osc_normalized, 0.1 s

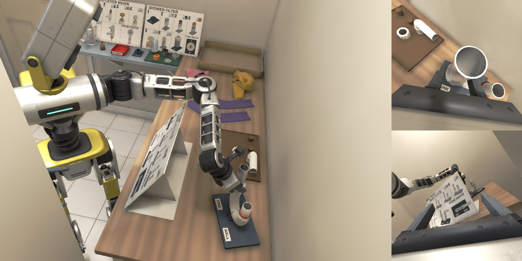R 215 -59 136, 46 85 26, 85 -34 -41, 110. L 487 477 163, 10 63 -77, 99 -16 0, 49. Base. Camera 879 -15 923, -61 43 -67, 50 86 10

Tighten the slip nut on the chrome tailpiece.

[0.000, 0.000, 0.000, 0.000, 0.000, 0.000, -1.00, 0.004, 0.001, 0.000, 0.000, 0.001, -0.251, 0.28, 0.000, 0.000, 0.000]
